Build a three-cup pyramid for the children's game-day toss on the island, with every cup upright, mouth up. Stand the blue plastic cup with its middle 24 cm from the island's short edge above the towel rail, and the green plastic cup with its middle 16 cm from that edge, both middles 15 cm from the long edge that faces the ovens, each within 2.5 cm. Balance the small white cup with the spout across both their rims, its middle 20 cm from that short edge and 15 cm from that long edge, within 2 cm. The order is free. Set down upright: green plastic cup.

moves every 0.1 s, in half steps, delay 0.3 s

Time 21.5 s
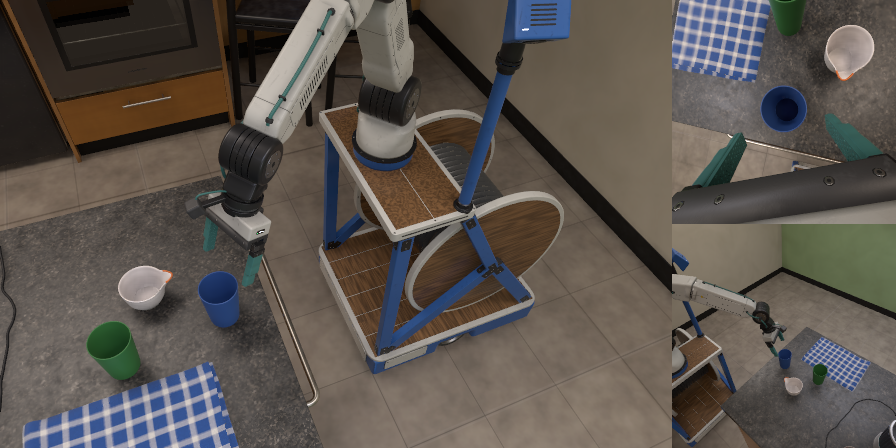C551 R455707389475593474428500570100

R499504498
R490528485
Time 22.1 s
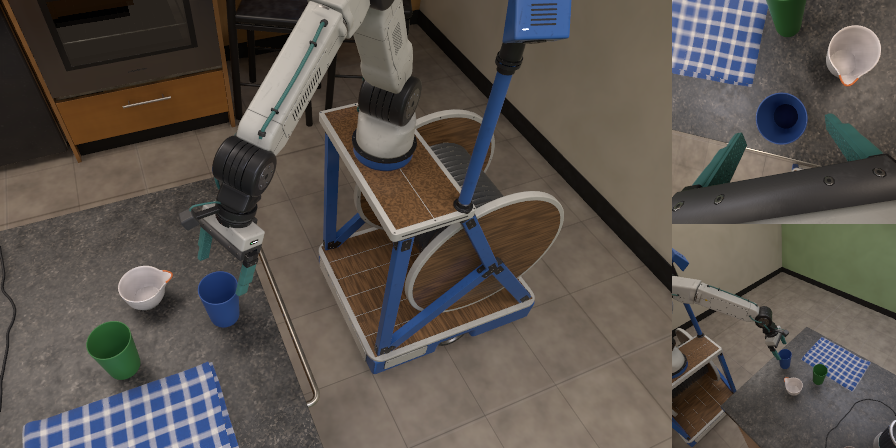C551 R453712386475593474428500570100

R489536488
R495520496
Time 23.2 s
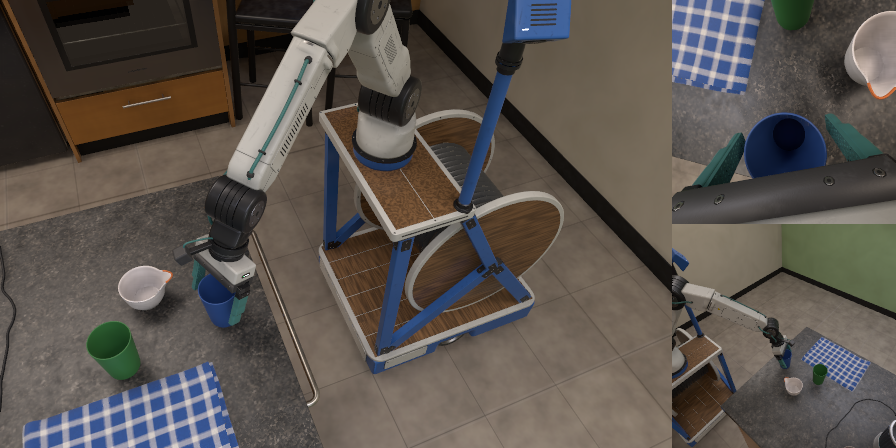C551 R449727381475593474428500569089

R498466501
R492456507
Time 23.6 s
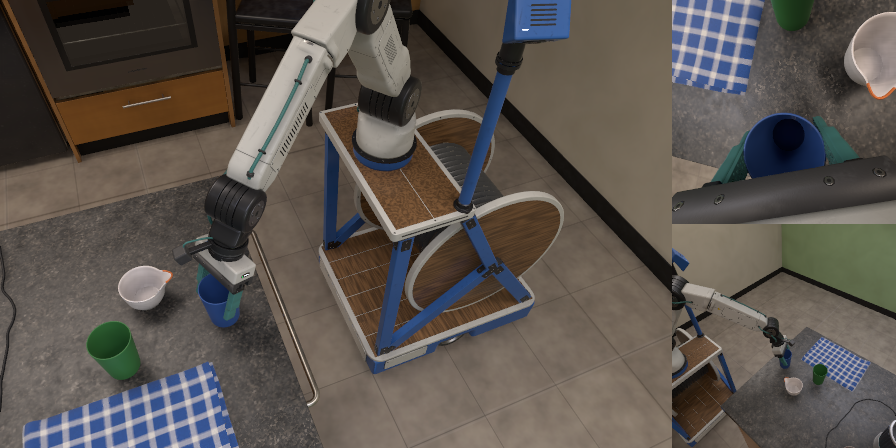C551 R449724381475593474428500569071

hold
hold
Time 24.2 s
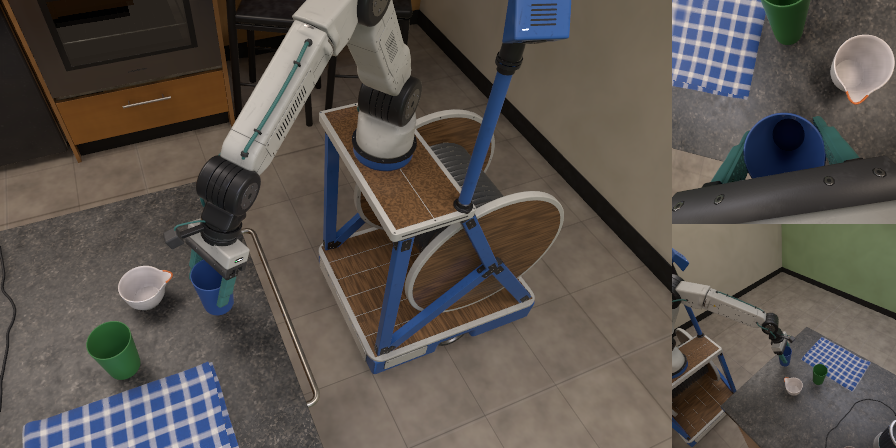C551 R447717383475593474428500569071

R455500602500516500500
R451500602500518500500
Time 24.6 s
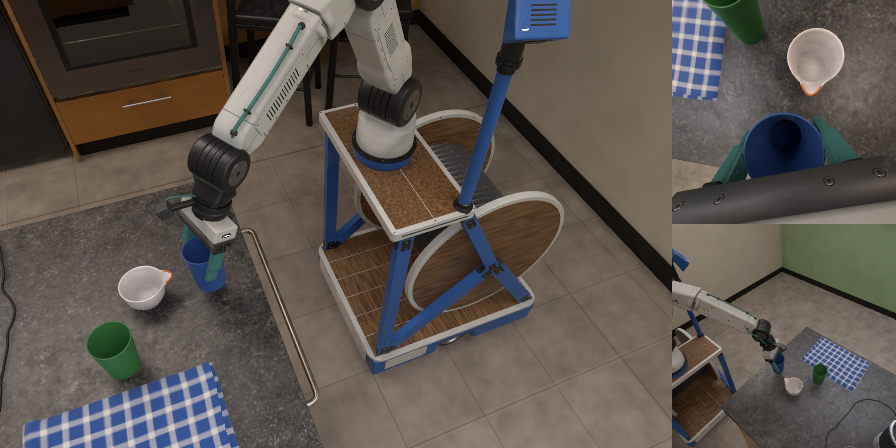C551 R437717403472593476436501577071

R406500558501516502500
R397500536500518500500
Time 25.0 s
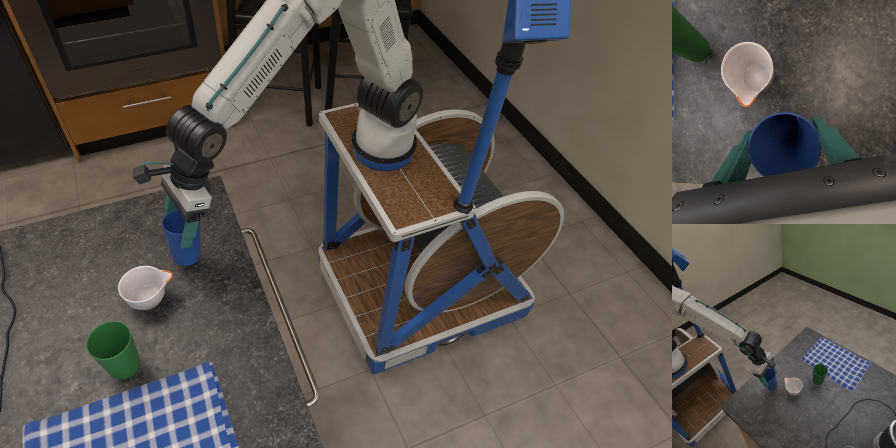C551 R424717418470593480445500583071

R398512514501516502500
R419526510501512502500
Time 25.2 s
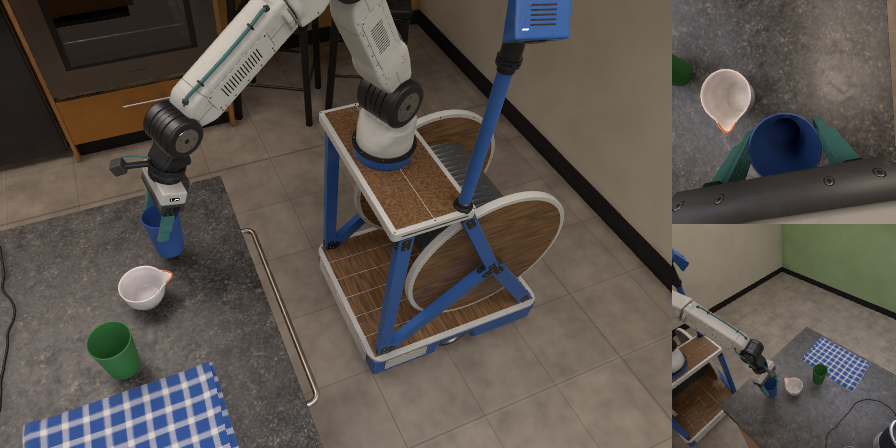C551 R412717422469593482451501587071

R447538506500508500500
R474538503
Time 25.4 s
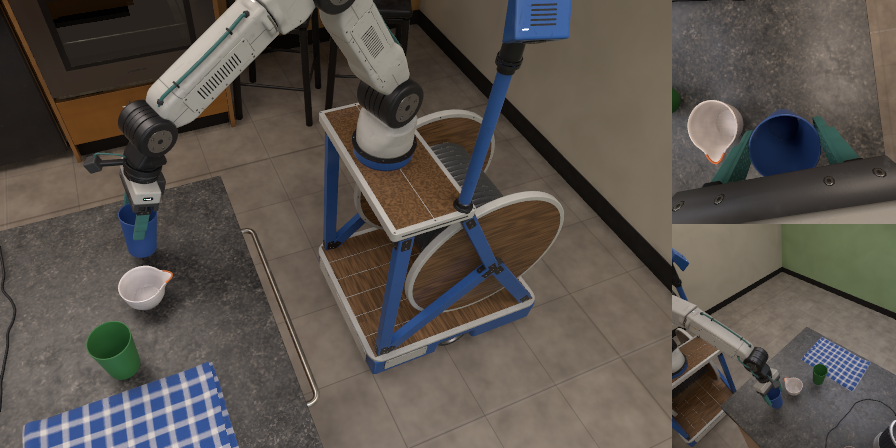C551 R400718423468593484456500590071

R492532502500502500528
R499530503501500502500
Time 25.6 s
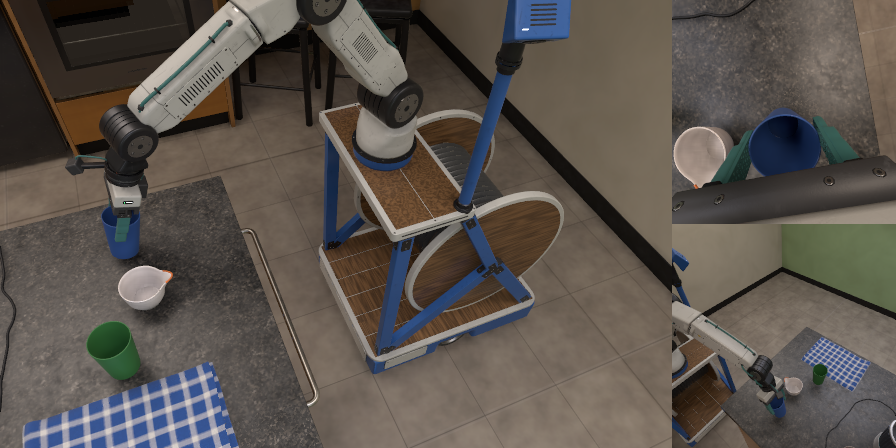C551 R392721424467593486460500592071

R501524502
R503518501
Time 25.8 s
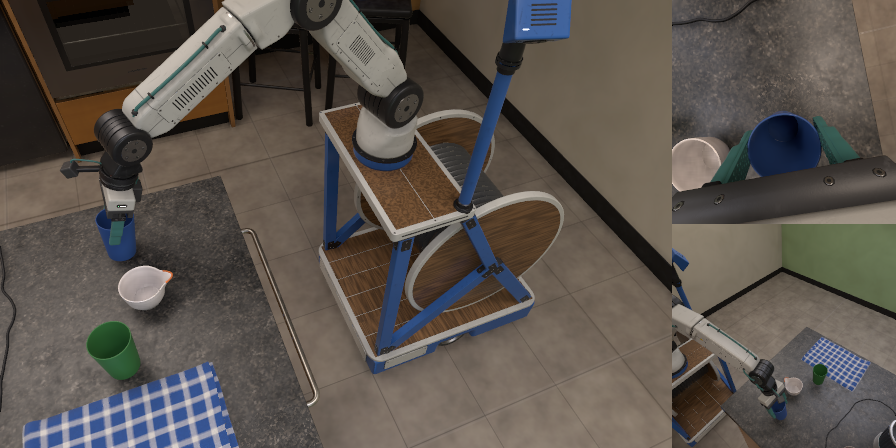C551 R390723424467593485461501592072

hold
R502496499500500500500
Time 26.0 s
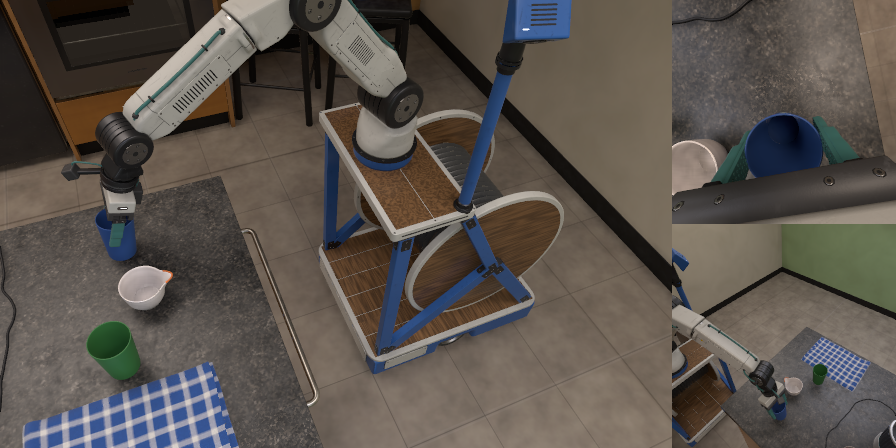C551 R390726424467593486461500592095

hold
hold
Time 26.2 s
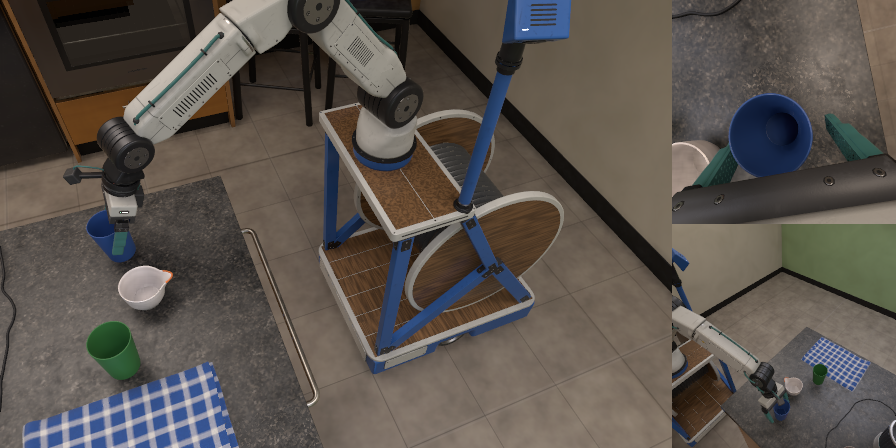C551 R390727424467593486461500592100

hold
hold
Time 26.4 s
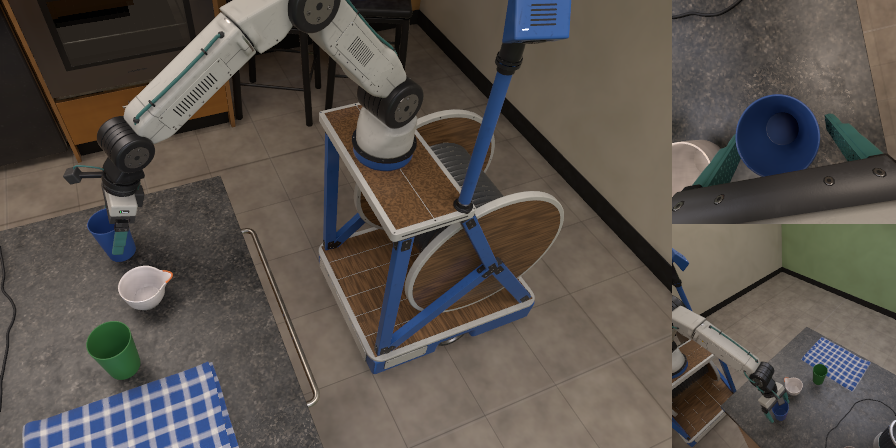C551 R390727424467593486461500592100

hold
hold
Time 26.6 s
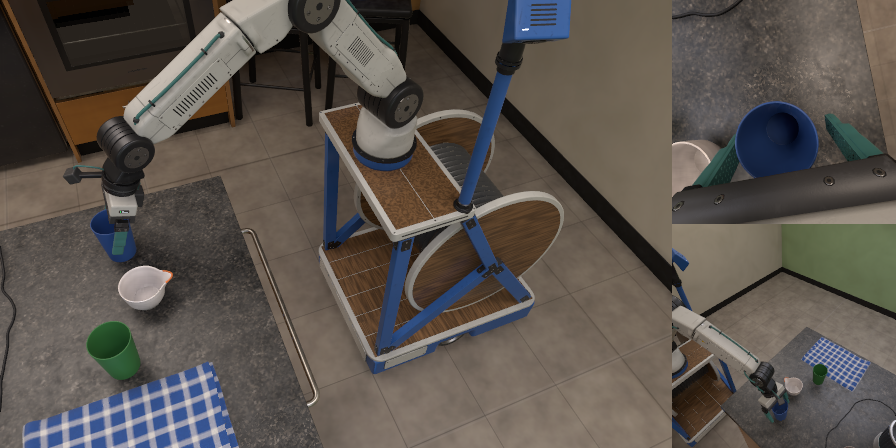C551 R390727424467593486461500592100

hold
hold
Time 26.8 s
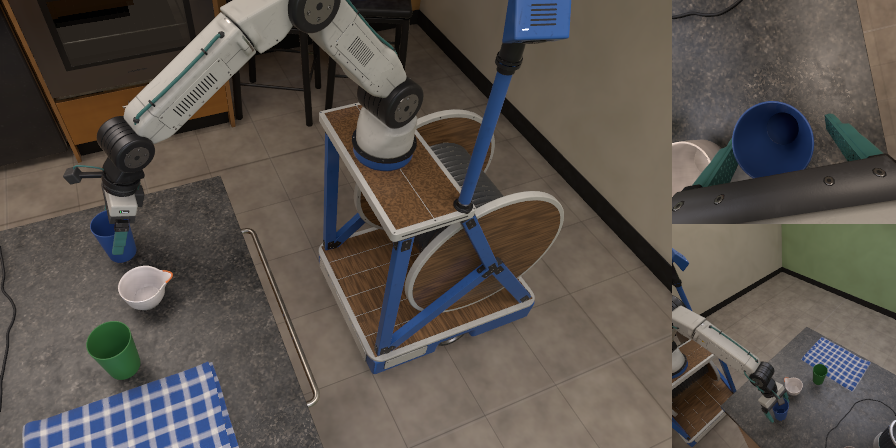C551 R390727424467593486461500592100

hold
hold
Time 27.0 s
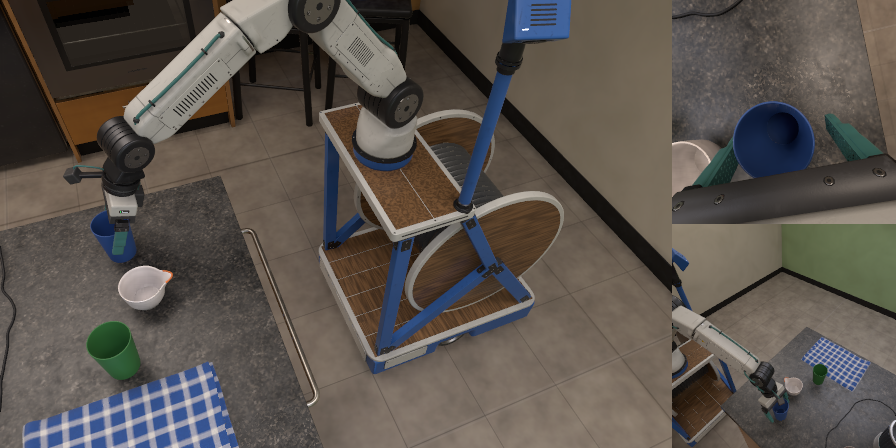C551 R390727424467593486461500592100

R516460500
R531424494
R538420465500494500500
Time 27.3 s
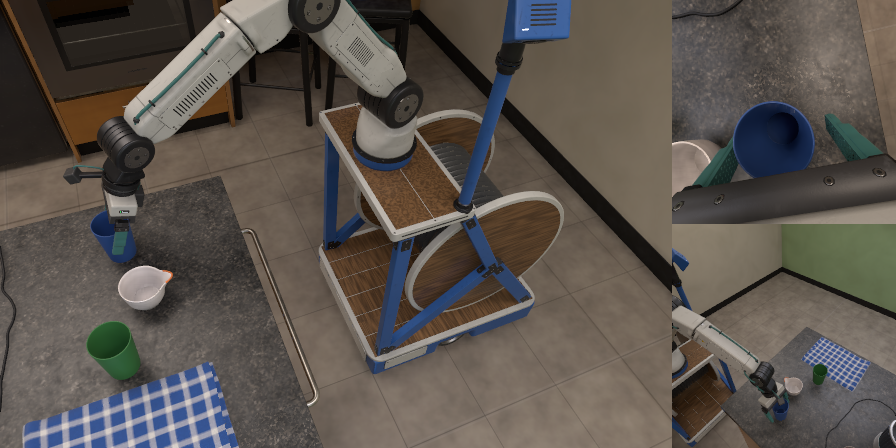C551 R390727424467593486461500592100

R535446431500490500500
R531466406500488500500
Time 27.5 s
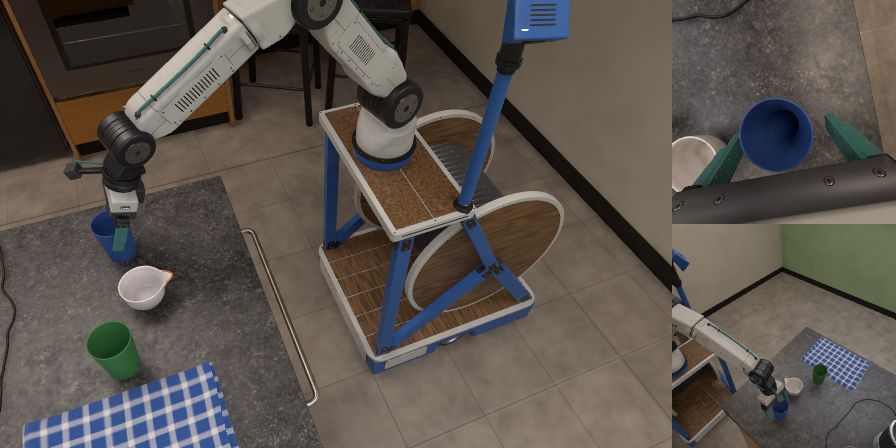C551 R393718424466593486461500592100

R526488397500486500500
R523498392498486501500
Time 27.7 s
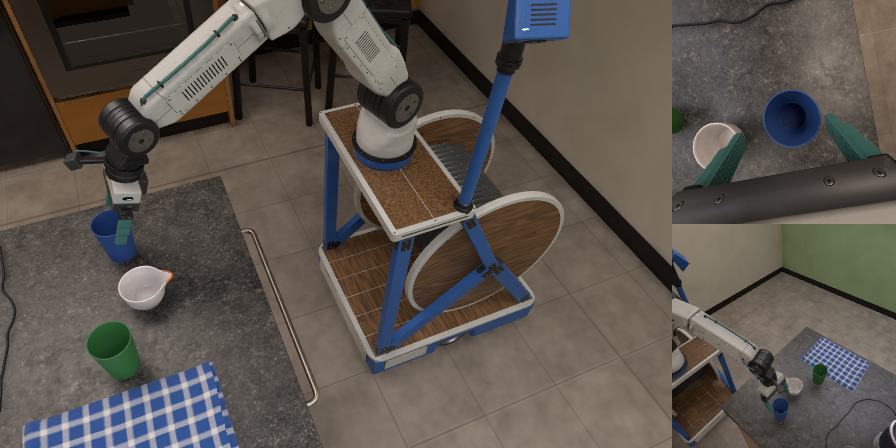C551 R396713419467593485458500591100

R523498392498486501500
R523498392498486501500
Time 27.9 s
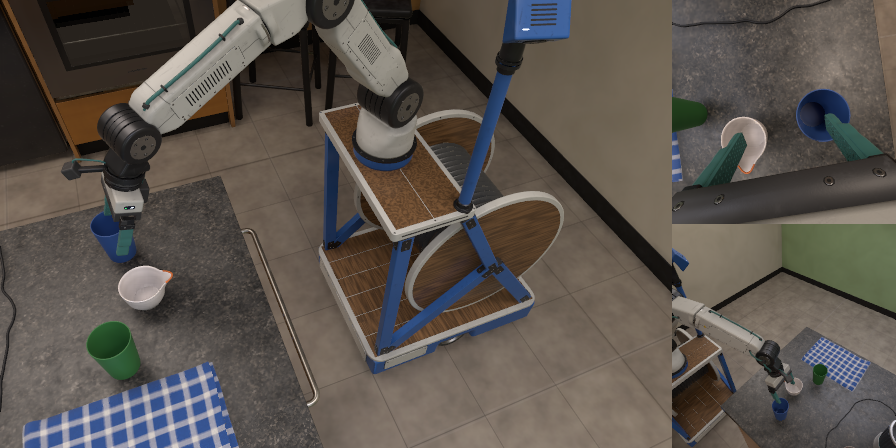C551 R400710408468593484454500589100

R521498393498486501500
R521498393498486501500
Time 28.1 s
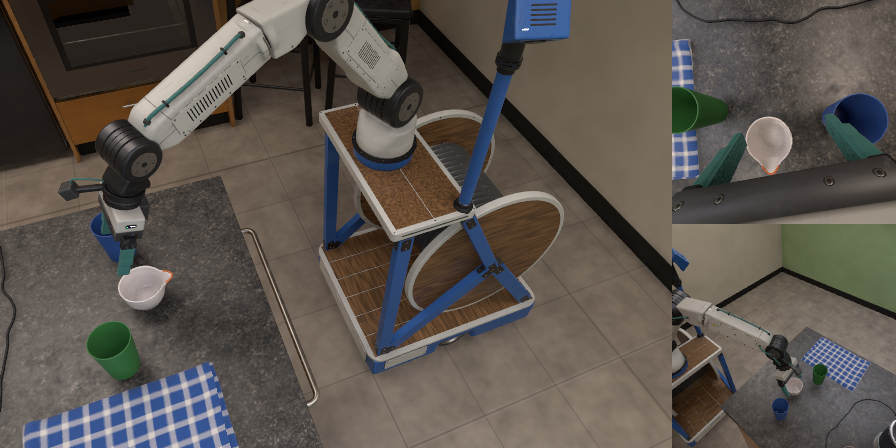C551 R403710393468593481448500586100

R522500394498486501500
R520498403498486501500
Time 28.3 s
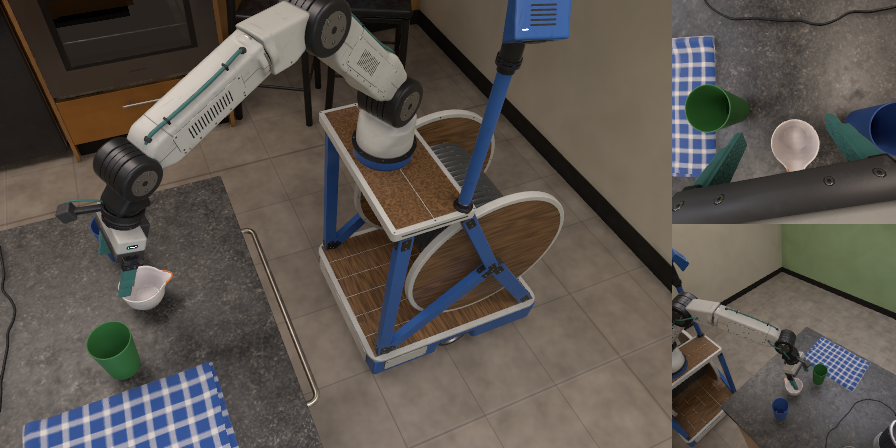C551 R405710385469593480445500584100

R516498416498488501500
R510500451
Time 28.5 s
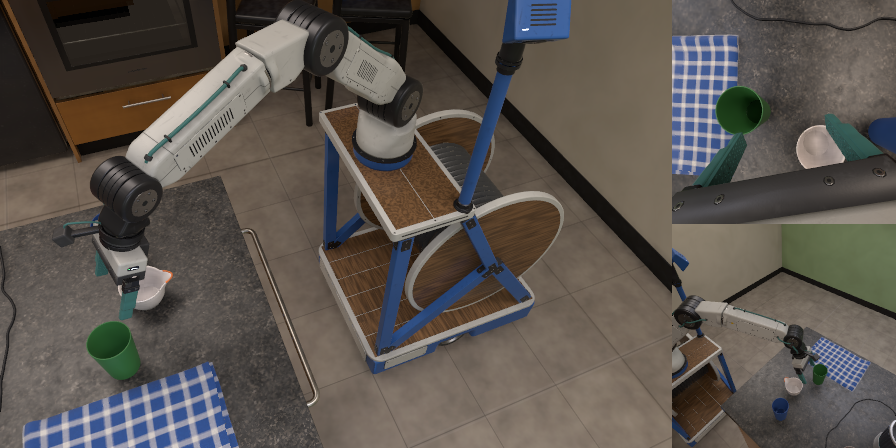C551 R408710373470593478441500580100

hold
R500498500
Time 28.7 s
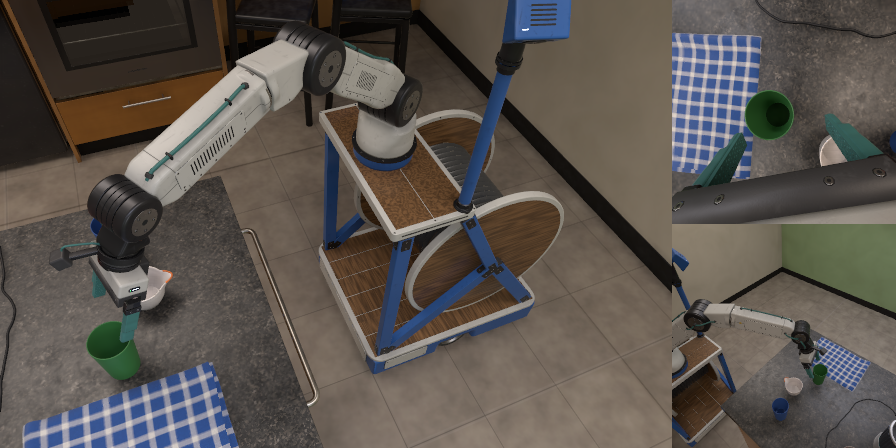C551 R410709362471593476437500577100

hold
R499504498
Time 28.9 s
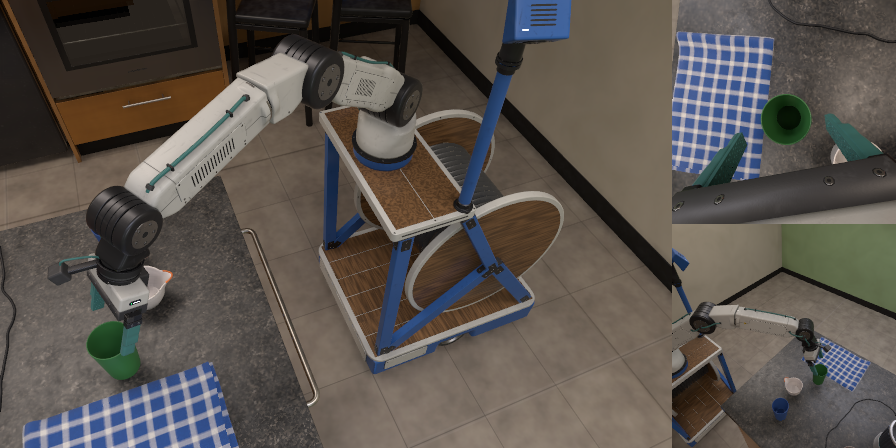C551 R411709358471593475435500576100

R490526494
R481552490
R477564487
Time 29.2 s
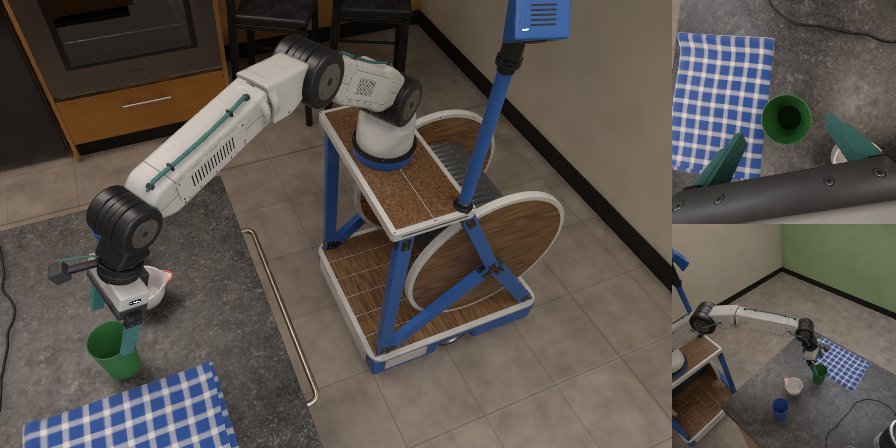C551 R411709358471592475435500576100

R481560485
R484548488
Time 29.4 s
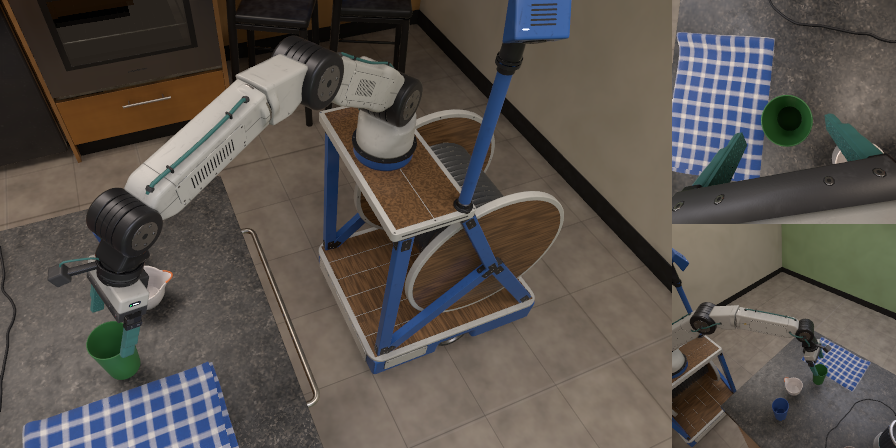C551 R410712358471592475435500576100

R489534492
R495518496
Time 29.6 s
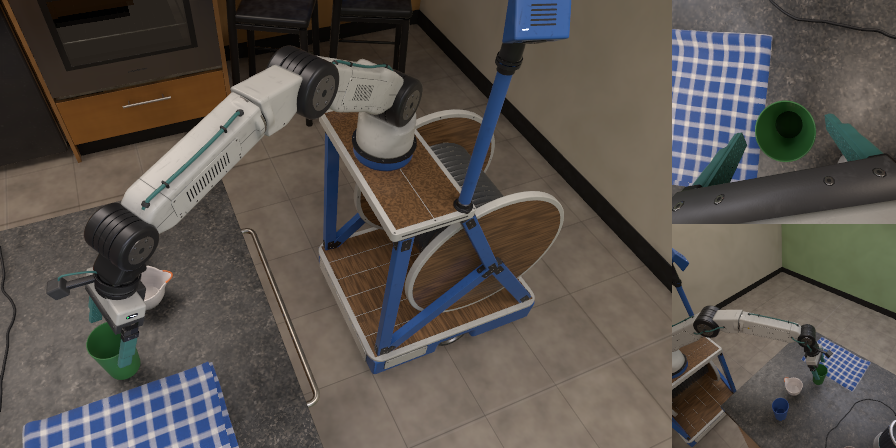C551 R408719356471592475436500576100

hold
R500498500
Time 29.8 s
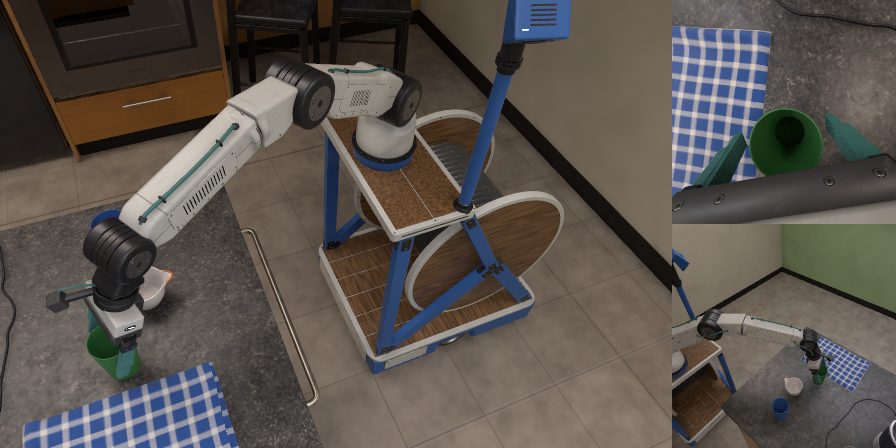C551 R406724355471592475435500576100

hold
R500500500500500500468
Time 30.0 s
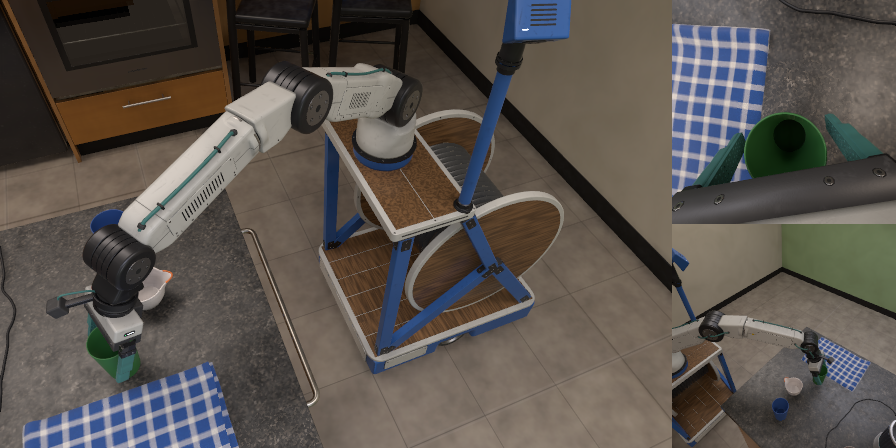C551 R405727354471592475436500576100

R500500500
hold
hold
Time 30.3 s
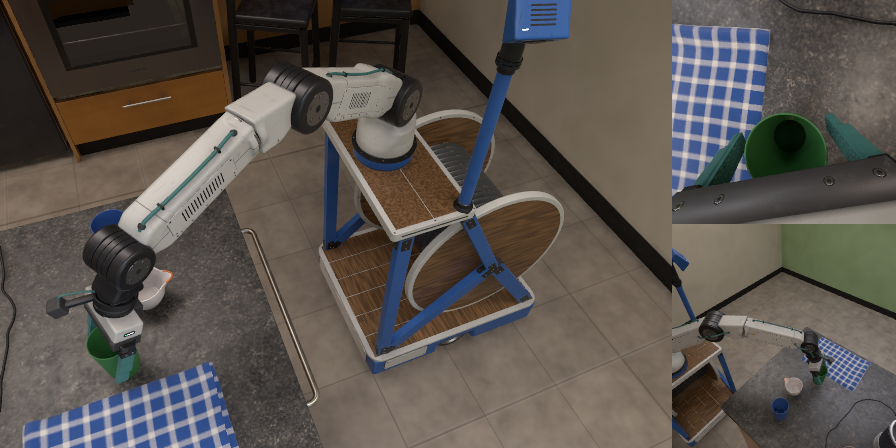C551 R405727354471592475436500576100

hold
hold
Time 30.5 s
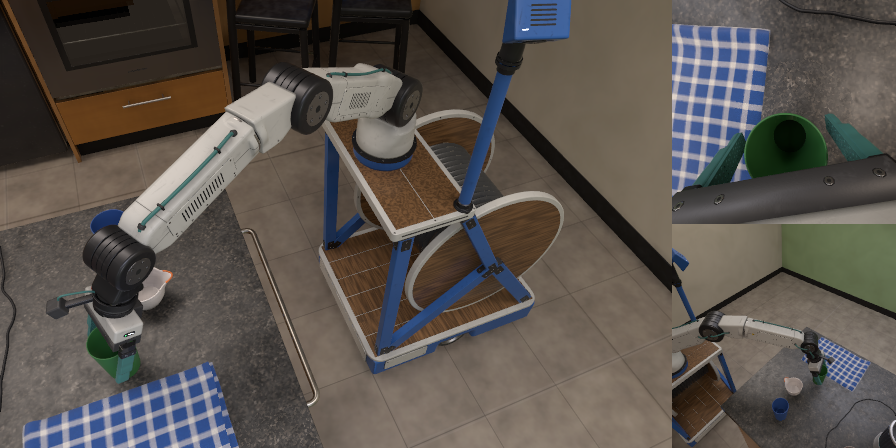C551 R405727354471592475436500576098

R500496500
R501482502
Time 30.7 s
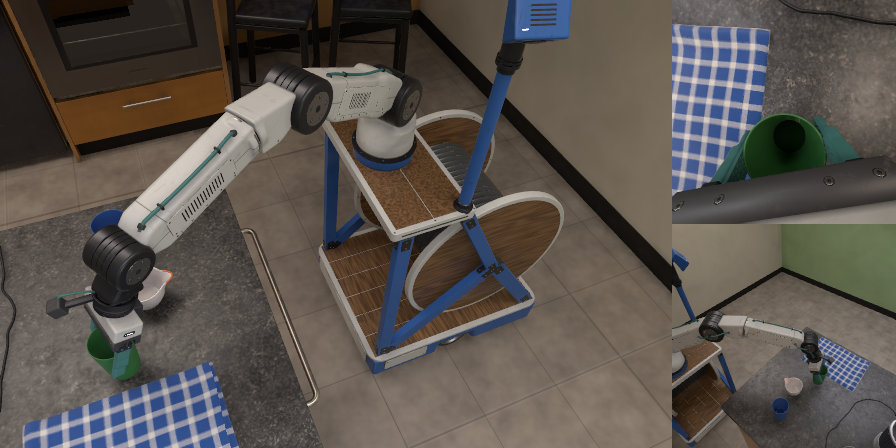C551 R405727354471592475435500576072

R500466504
R501456511
R500458516
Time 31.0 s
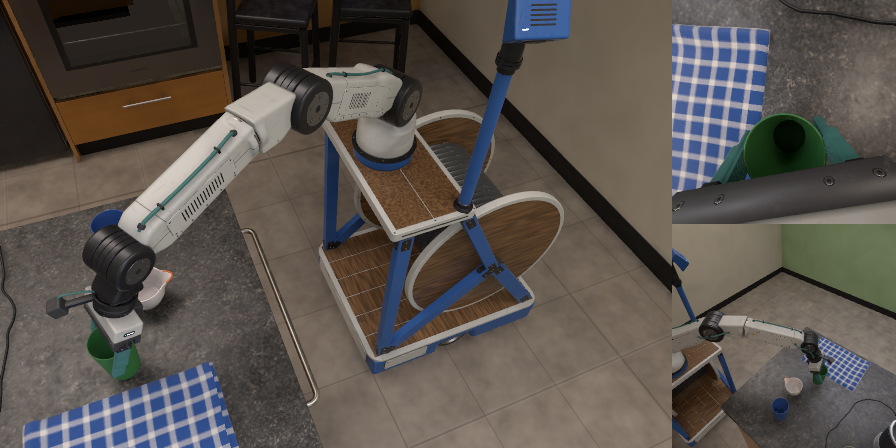C551 R405726354471592475436500576072

R500472512
R500492504
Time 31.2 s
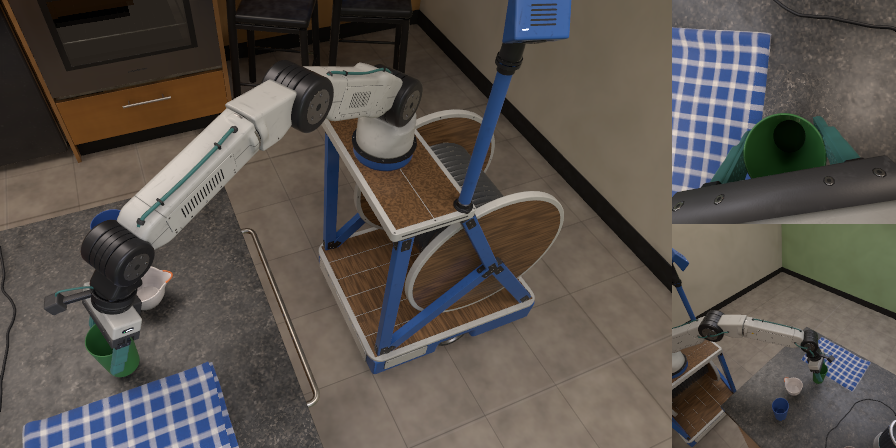C551 R405722355471592475436500576072

hold
hold
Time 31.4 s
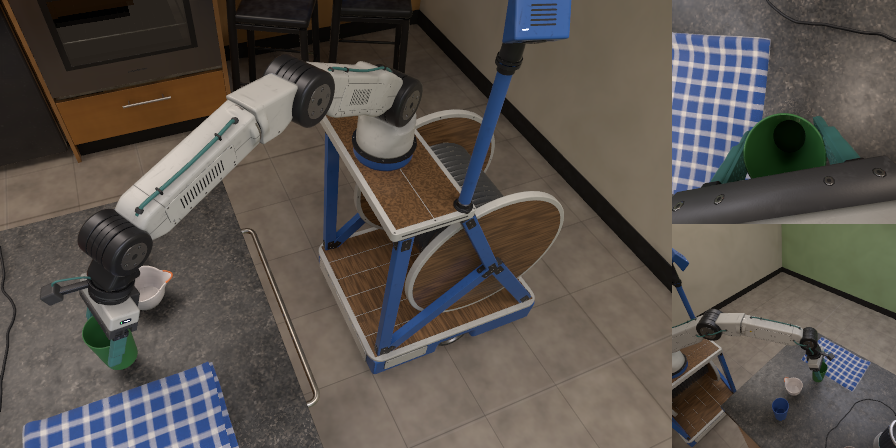C551 R405718356471592475435500576072

R500462513500504500500
R502430533500508500500
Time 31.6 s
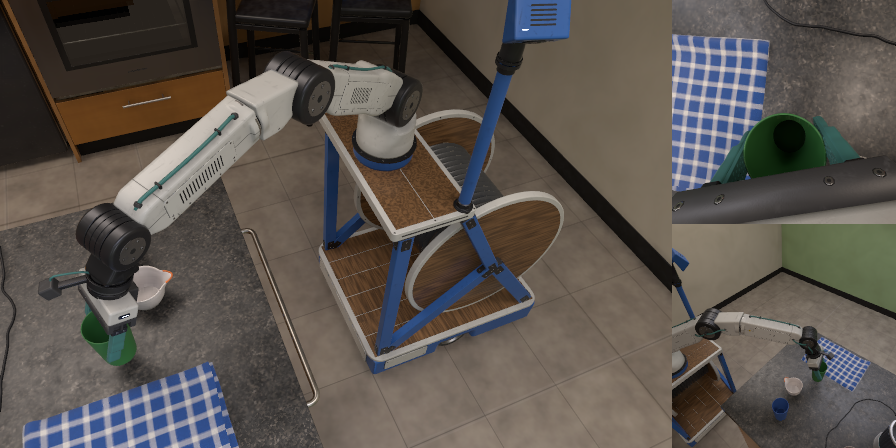C551 R405717357471592475435500576072

R505436563500508500500
R505470588502508499500
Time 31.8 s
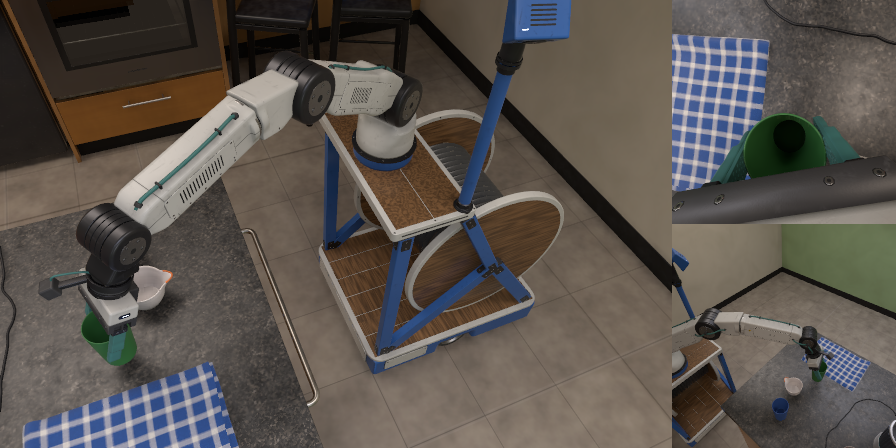C551 R405717357471592475435500576072

R506486602500508500500
R506496604500510500500
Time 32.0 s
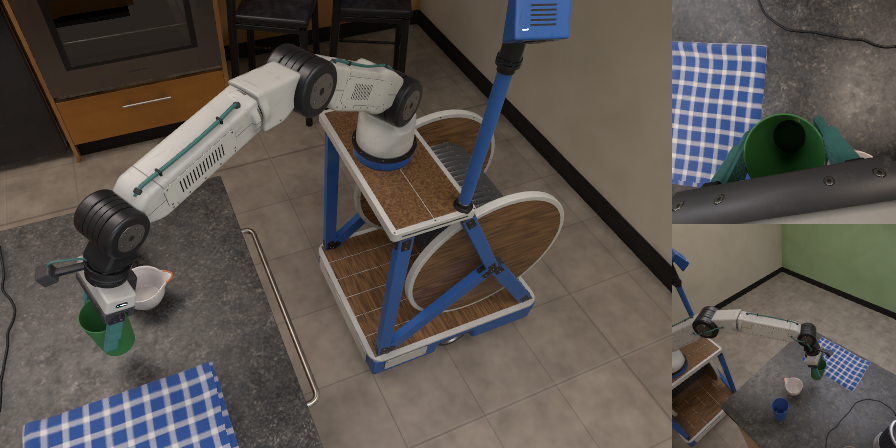C551 R405709360470592476438500578072

R506498604502510499500
R506498604502508499500
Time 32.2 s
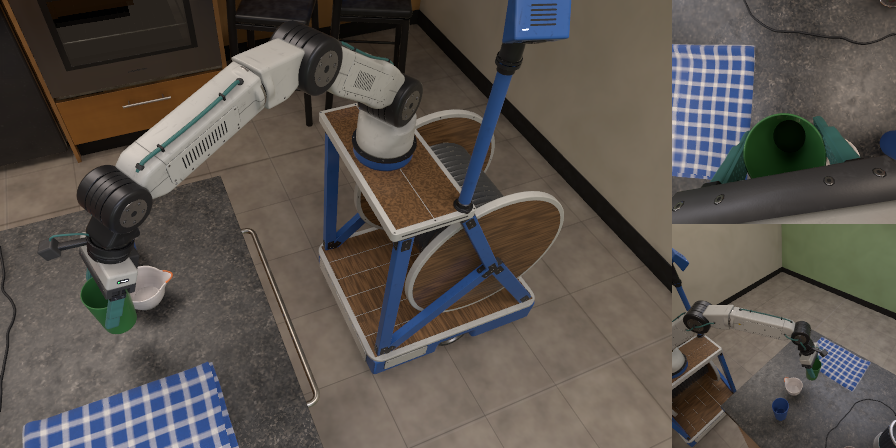C551 R406706370470592477440500580072

R506500604502508499500
R507498605502510499500
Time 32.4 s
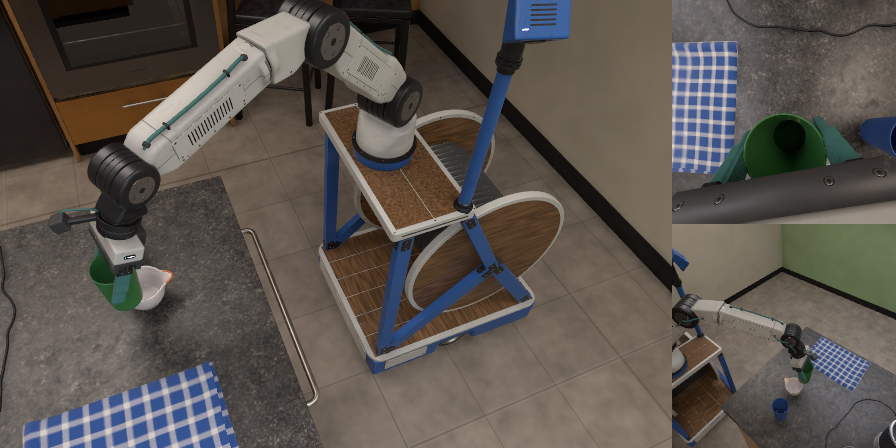C551 R406706381469592477443501582072

R508500603502510499500
R508500603500510500500
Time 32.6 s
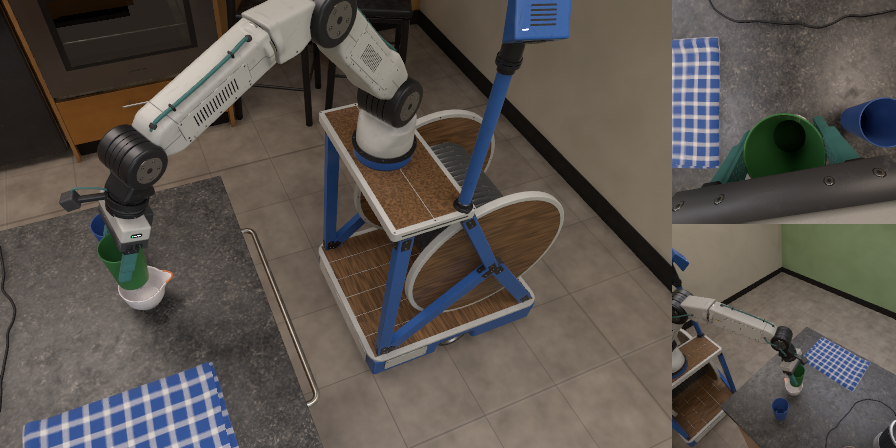C551 R407705392468592479446501584072

R506510602500510500500
R502522595502508499500
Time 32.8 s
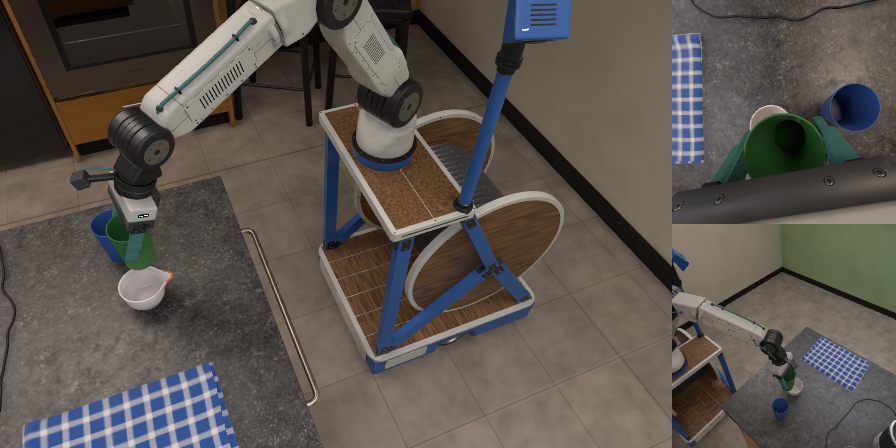C551 R407706404468592480449500586072

R497550570502508499500
R493570542501508502500
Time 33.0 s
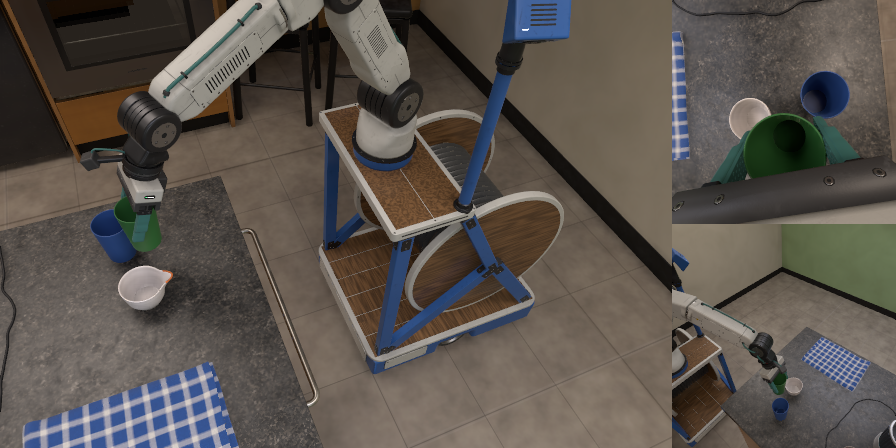C551 R408706415467592481452501588072

R491572516501506502500
R492560502500504500500
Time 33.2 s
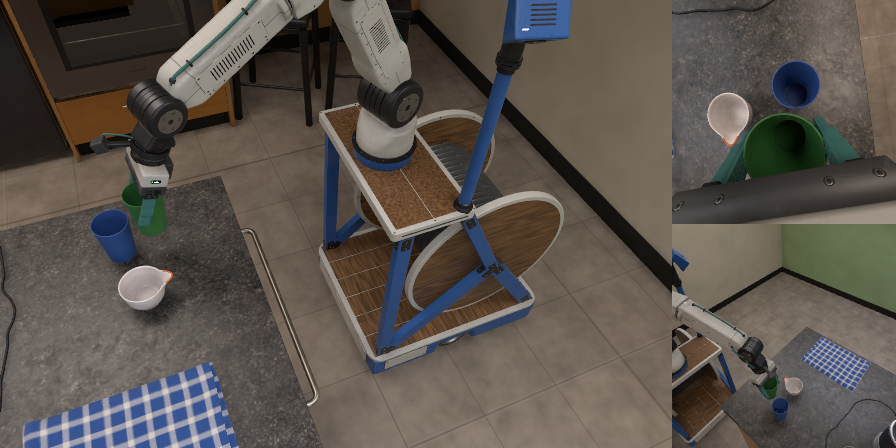C551 R408708426466593482455501589072

R495546498
R496530497
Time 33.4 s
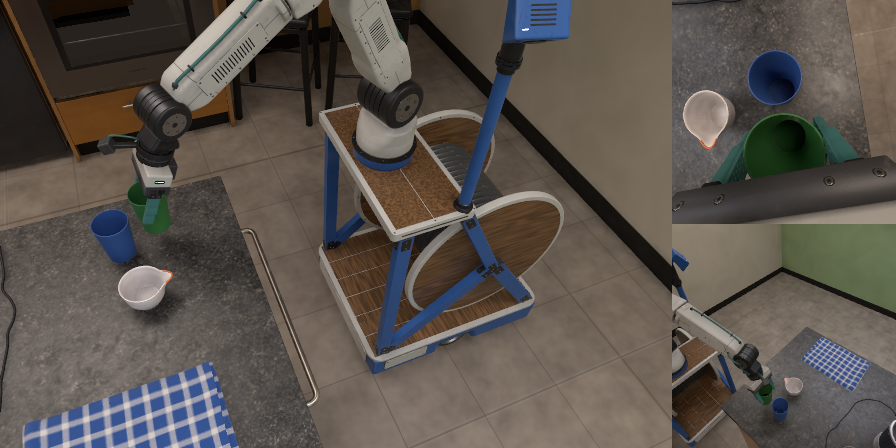C551 R407716431465592484457500590072

R497514499
hold
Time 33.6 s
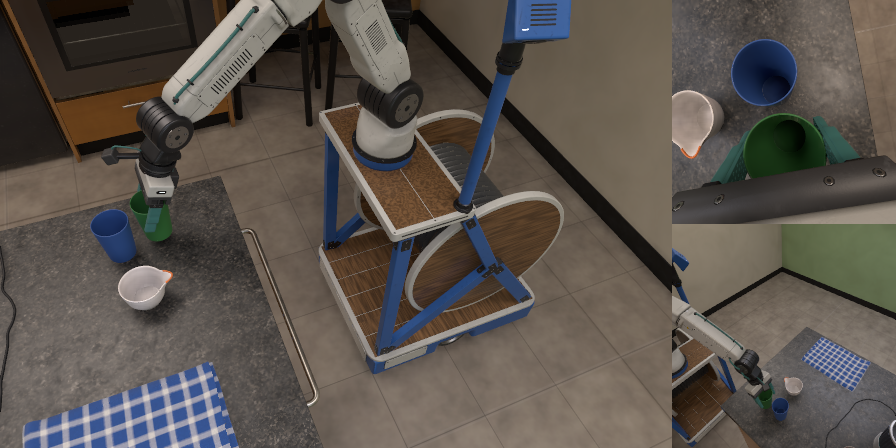C551 R406723431465592484459500591072

hold
hold
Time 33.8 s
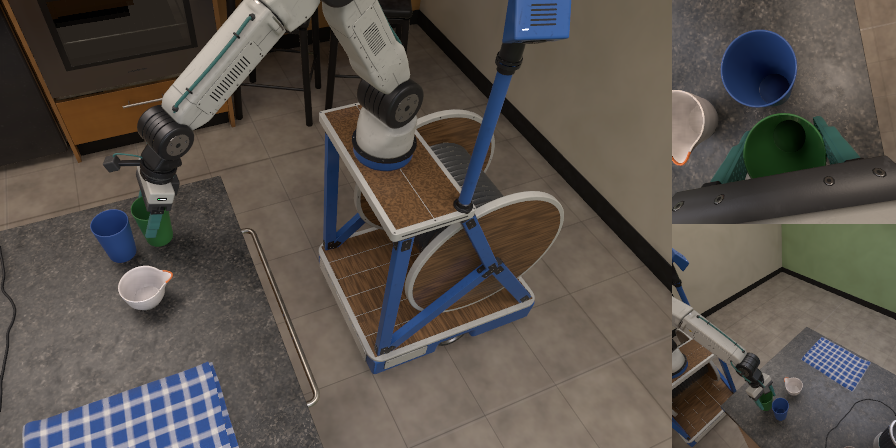C551 R406726431465592484459500591072

R502500499500500500528
hold
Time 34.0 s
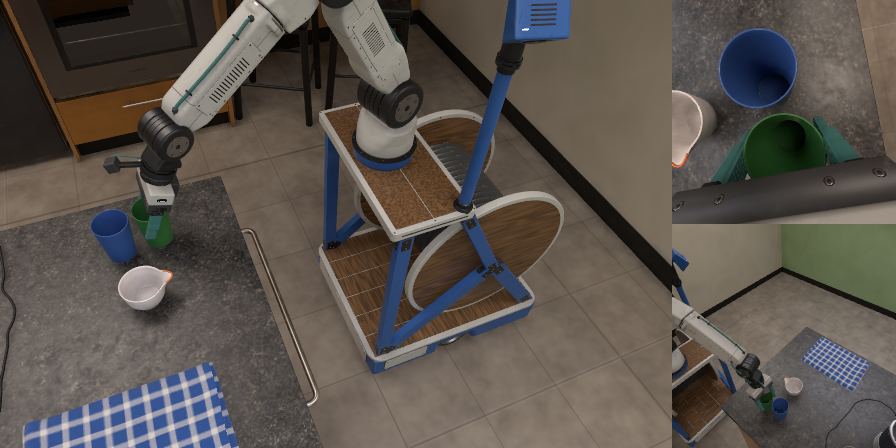C551 R406727431465592484459500591072

R500500500
hold
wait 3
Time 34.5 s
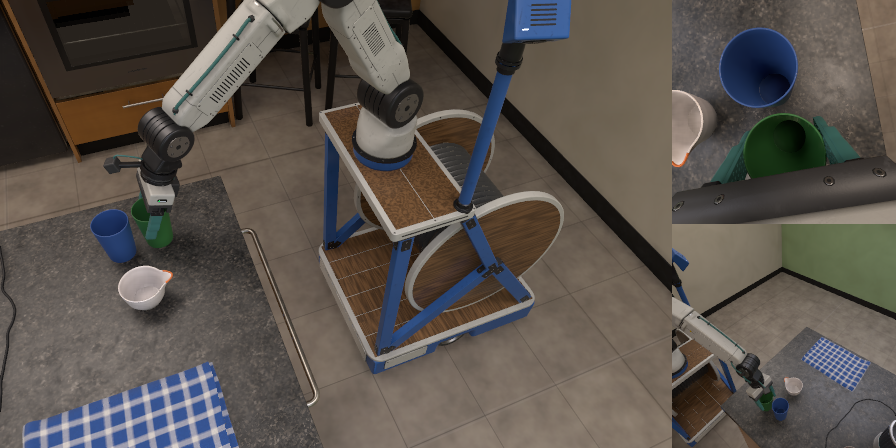C551 R406727431465592484459500591072

hold
hold
